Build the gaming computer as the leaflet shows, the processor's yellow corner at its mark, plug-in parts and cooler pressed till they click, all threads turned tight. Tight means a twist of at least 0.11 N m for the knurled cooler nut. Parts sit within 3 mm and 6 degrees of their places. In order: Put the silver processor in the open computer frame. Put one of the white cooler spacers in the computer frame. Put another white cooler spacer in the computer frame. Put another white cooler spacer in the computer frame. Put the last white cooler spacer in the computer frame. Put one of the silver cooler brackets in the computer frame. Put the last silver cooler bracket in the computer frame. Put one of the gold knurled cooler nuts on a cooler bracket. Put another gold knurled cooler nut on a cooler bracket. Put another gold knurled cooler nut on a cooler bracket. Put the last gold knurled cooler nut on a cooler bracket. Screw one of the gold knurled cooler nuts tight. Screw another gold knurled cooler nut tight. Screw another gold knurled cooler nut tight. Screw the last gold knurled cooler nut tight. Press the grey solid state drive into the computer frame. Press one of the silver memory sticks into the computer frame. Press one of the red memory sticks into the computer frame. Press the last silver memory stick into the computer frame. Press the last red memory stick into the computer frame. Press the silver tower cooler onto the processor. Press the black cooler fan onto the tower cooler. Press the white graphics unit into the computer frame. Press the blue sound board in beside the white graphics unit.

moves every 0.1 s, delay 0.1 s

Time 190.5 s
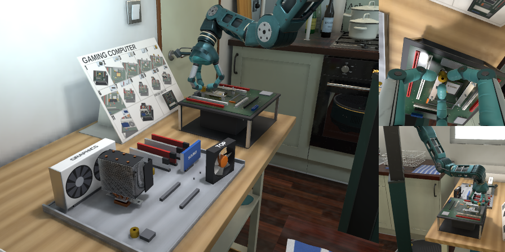C524 R510587526500600500567500574024t500480636i518511637m483510636e557532483

R500493500
hold
hold
R495491491t500499501m499501501
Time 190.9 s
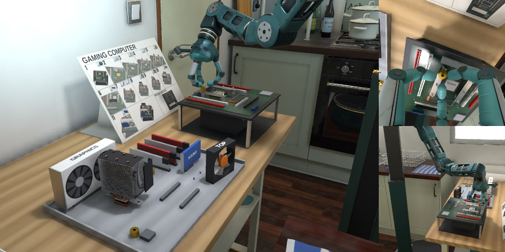C524 R510585526500600500567500574024t500480636i518511637m483510636e557532483

R490484479501500501500
R483488462502500502500m499501500
R479496447502501501500
R477500439501501501500
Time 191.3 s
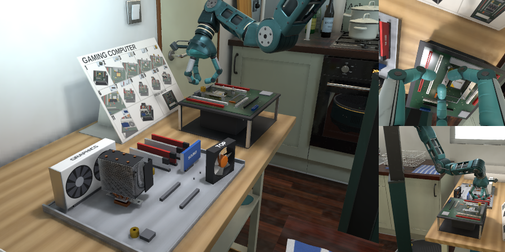C524 R506580518499600501568500574026t500479637i518511637m482510637e557535477

R479500438501500501500
R482500439
R483499439
R484499439
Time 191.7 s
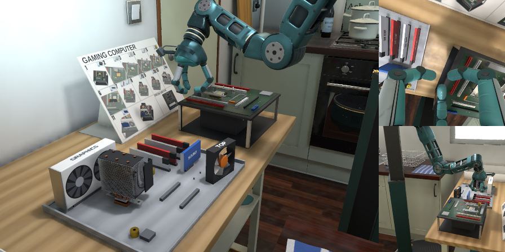C524 R497580492498600504568499573026t500479637i518511637m482511636e558542462

R484500438499499500500
R484500437
R484500437
R485501437499500500500
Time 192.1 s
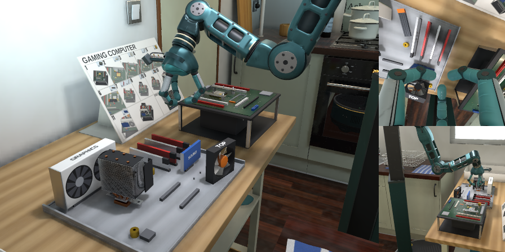C524 R490580466498600503567499574026t500479637i518511637m482511636e559545451

R485501438
R485501438499499499500
R484500438
R484500438
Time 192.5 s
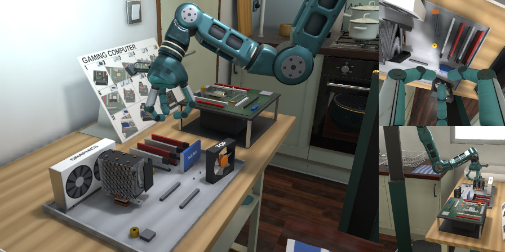C524 R483580440500600503567498574026t500479637i518511637m482511636e557545443

R484500438
R485500437499499500500
R485499437
R484500438
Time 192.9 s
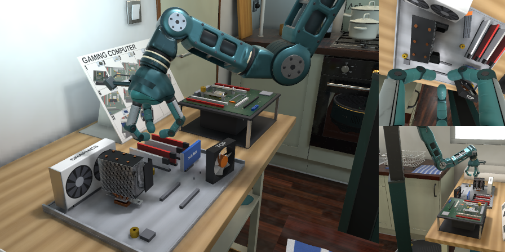C524 R477580414500600503566498575026t500479637i518511637m482511636e550542434

R484503439
R486514443
R488527450498500500500
R494544470
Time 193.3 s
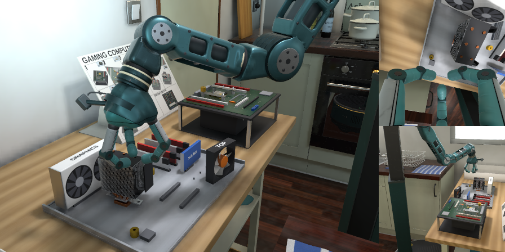C524 R470583388501600503566497575026t500479637i518511637m482511636e542537423

R499554489498499501500
R503551502
R503540507498500501500
R502523506
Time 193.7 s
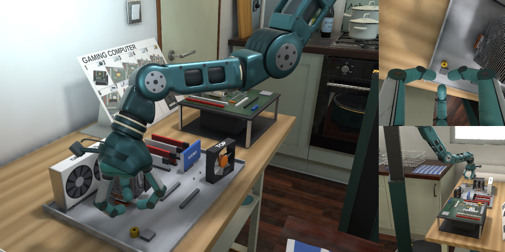C524 R469602380501600501565498576026t500479637i518511637m482511636e540534419

hold
hold
R500500501
R500502501
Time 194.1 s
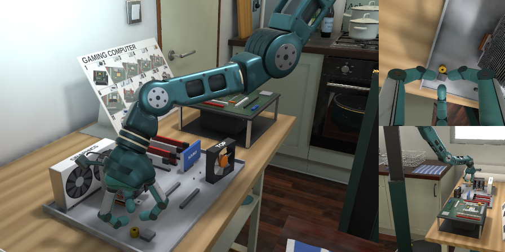C524 R469608381500600500566500576026t500479637i518511637m482511636e540534420

R500512500
R500521500
R500522500
R499516500
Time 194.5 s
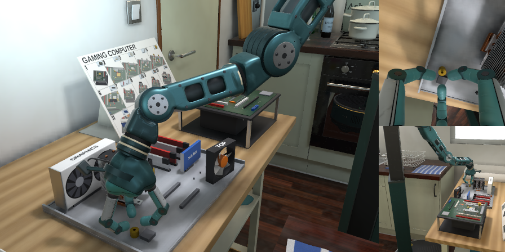C524 R470613381501600500566500575026t500479637i518511637m482511636e538533419

R500508500500500501500
R500502500
hold
hold
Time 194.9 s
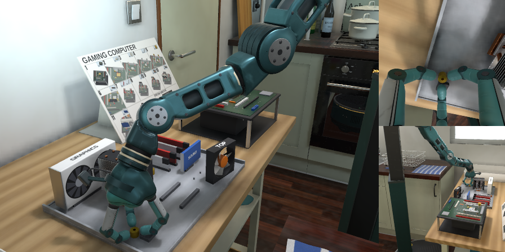C524 R469617381500600500566500575026t500479637i518511637m482511636e536531418

Rt500503500i497498500m502499500
Rt500506500i495497500m504498500
hold
Rt500505499i495497499m504498500
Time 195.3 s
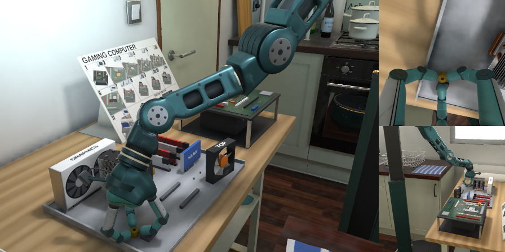C524 R469617381500600500566500575021t500481637i516509637m483510636e536531418

Rt500504499i495497499m504498500
Rt500504500m504498500
Rt500499500i499500500m501500500
Rt500501498i496498497m504498497
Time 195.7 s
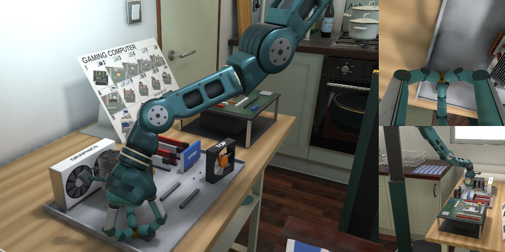C524 R469617381500600500566500575013t500486637i512507637m486508637e536531418

Rt500502497i495497496m505497496
hold
Rt500502499m504498497
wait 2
R500490500
R500478499
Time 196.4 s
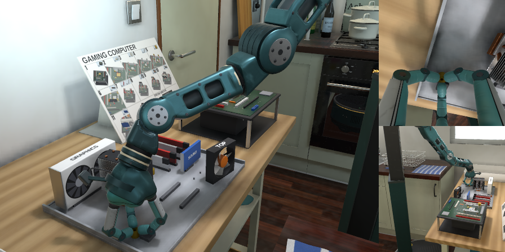C524 R469617381500600500566500575012t500486636i512507637m487508636e536531418

R498461495
R498448493501500499500t500503498i495497496m505497496
R500440500502500499500i494497496m506497496
R505442513502501499500t500504498i493496495m507496496
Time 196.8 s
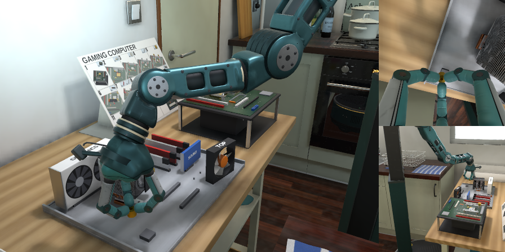C524 R469599379500600501565500576012t500486636i512507636m487508636e540535419

R512456533t500504497m507496495
R516470550t500505497i492495494m508495495
R519483559m508495494
R518490562
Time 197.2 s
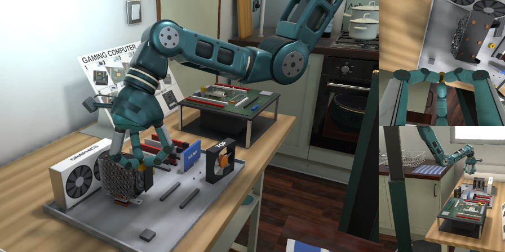C524 R474582394500600502566499575012t500486636i512507636m487508636e546539425

R516494563
R514495564501501499500
R512495564
R511496564500501499500
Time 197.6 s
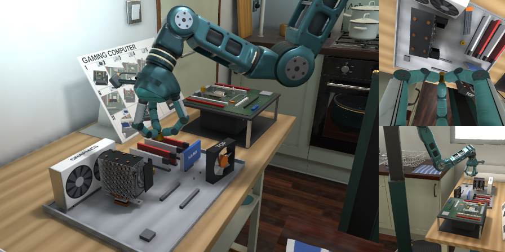C524 R481579420500600502567499574012t500486636i512507636m487508636e554544436

R510497565
R509497565500500500500
R509496564
R509496564500501500500
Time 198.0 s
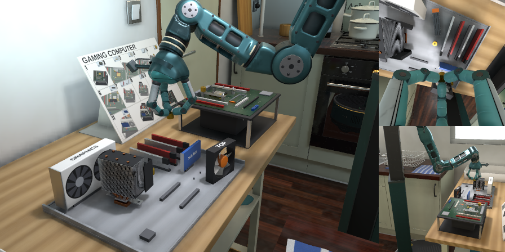C524 R486578447500600501567499574012t500486636i512507636m487508636e557545444

R509496564
R509497564
R508496564501501500500
R508497564
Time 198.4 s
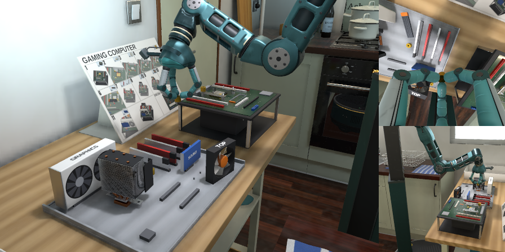C524 R490576474500600500568500573012t500486636i512507636m487508636e555543455

R507498563
R506499563500501500500
R507500564
R508501564
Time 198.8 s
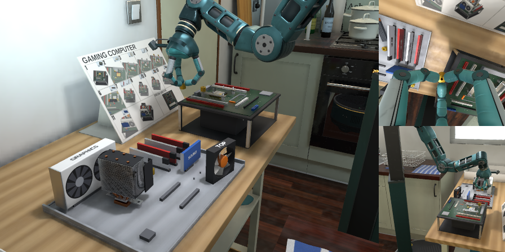C524 R493575501499600500569500572012t500486636i512507636m487508636e552538468

R512501563
R516501561
R525499557
R535498552
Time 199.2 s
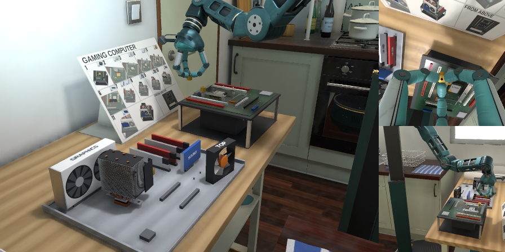C524 R499576527500600500569500572012t500486636i512507636m487508636e550528485

R545500541500499500500
R549505530
R537515515500499499500
R521524503
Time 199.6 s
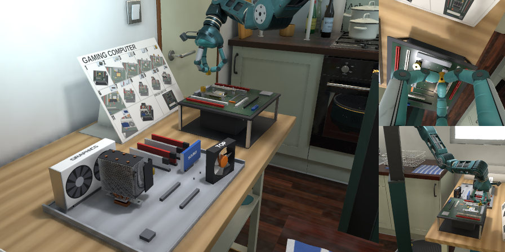C524 R517577543499600500568501573012t500486636i512507636m487508636e557522496

R507519497
hold
R499500500
hold
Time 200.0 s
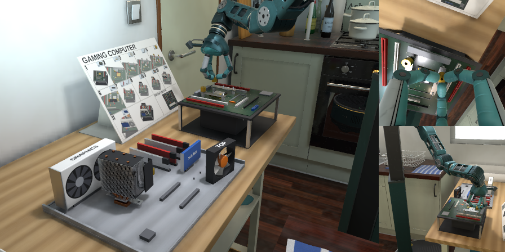C524 R520583542500600500568500573012t500486636i512507636m487508636e559524495

R501500500
R501504500
R500508500
R500510501
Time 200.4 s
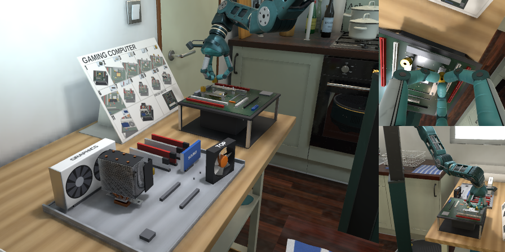C524 R521584542500600500568500573012t500486636i512507636m487508636e559524495

R500508501
R501506500
hold
hold
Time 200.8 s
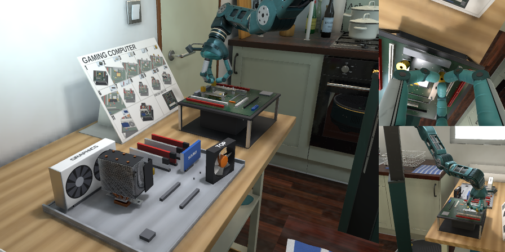C524 R520587543500600500568500573012t500486636i512507636m487508636e559523496

R501502500500500500500t500504497i493496495m506497496
Rt500501499i498499498m502499499
Rt500499500i501500500m499500500
Rt500498500i501501500m499501500
Rt500498500i502501500m498501500
Rt500497500i503502500m497502500
Rt500495500i504502500m496502500
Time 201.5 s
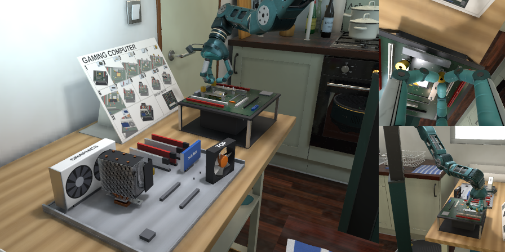C524 R520587543500600500568500573014t500484635i513507636m486508636e559523496

Rm498501500
Rt500498501i503502501
hold
Ri501501500m499500500
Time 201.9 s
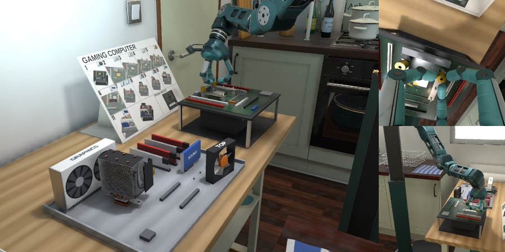C524 R521587543500600500568500573023t500480636i517510637m483510636e559523496

hold
R500499500
R500495499
R500491499
R500493500
R500497500
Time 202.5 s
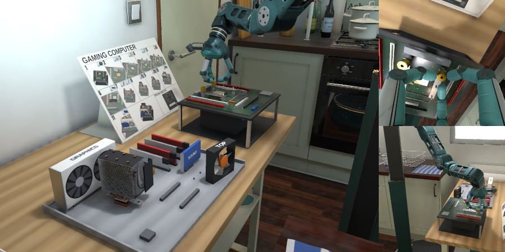C524 R520585543500600500568500573024t500480636i517510636m482510636e559524495

hold
hold
R500493500
R500487500
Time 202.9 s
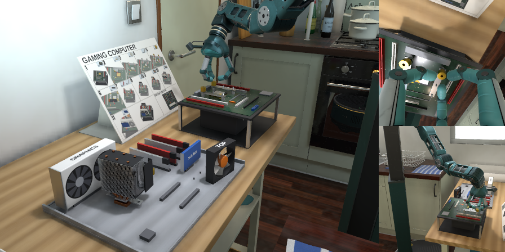C524 R520585543500600500568500573024t500480636i517510636m482510636e559523495

R500489500
hold
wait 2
Rt500497503i502501503m498501503
Rt500484512i514508512m486508512
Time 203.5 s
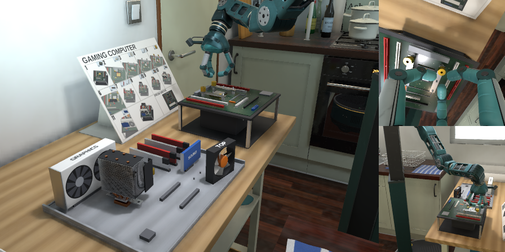C524 R520581543500600500568500573024t500480636i517510636m482510636e559523495

Rt500464517i534520518m466519518
Rt500450513i547527513m453527513
Rt500455504i541524504m459524504
Rt500471498
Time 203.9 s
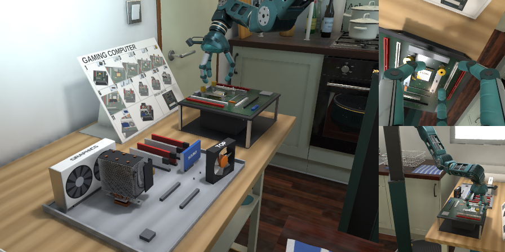C524 R520581543500600500568500573095t500445654i549528655m451528655e559523495

Ri510506497
hold
hold
hold
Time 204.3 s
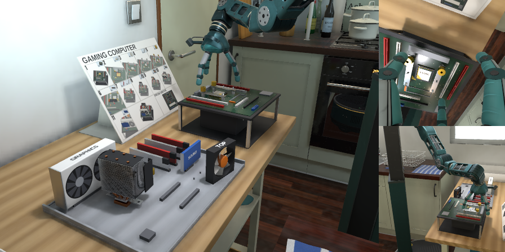C524 R520581543500600500568500573148t500416652i573542653m428542653e559523495

R491491504504496505500t500511500i495497500m504497500
R481482508509492510500t500513500i490494500m509495499
R473478507512488512500t500511500i490494500m509495500
R470480501513486512500t500507500i490494500m509495500
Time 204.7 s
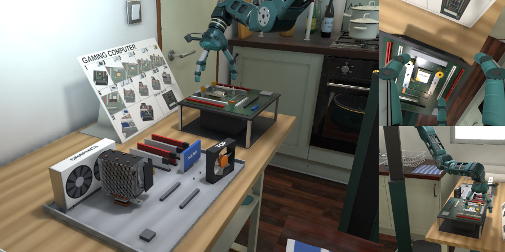C524 R517577545493600506564500577138t500425653i568539653m432539653e559524495

R468486494514484512500t500505500i490494500m510494500
R470494488515483510500t500504500i490494500m510494500
R473501484515481508500t500505500i490494500m509495500
R476504483515481506500t500507500i490494500m510494500
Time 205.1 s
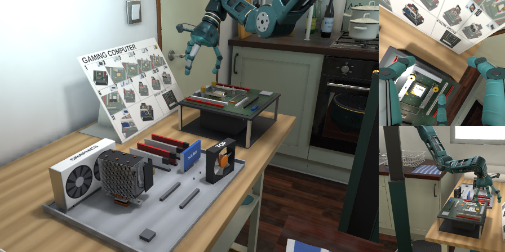C524 R503571544474594522546492589113t500433653i555532653m444532653e557528489

R480505482515481504500t500508500i490494500m510494500
R483506481515480503500t500508500i490494500m510494500
R486506479515480501500t500508500i490494500m510494500
R488505479515481499500t500508500i490494500m510494500
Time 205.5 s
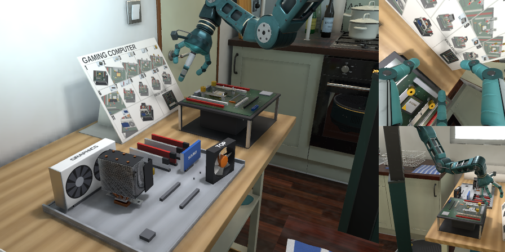C524 R494573536460586532520474594089t500442653i543525653m456525653e556533481

R490505479515481498500t500508500i489494500m511494500
R491505478515480497500t500510500i489494500m511494500
R492505478515481495500t500512500i489494500m511494500
R493505479515481494500t500512500i489494500m511494500
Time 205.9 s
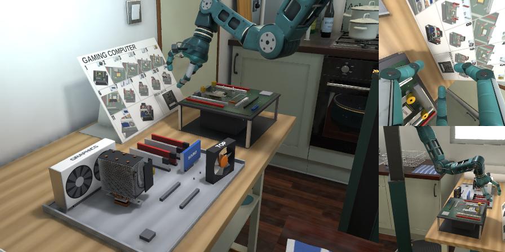C524 R489575528452579538493453588063t500452653i530518653m468518653e556538472

R494505479515481494500t500512500i490494500m511493500
R495505479514482493500t500513500i495497500m505497500
R495505479514482492500t500513500i496498500m505497500
R495505479514482491500t500512500
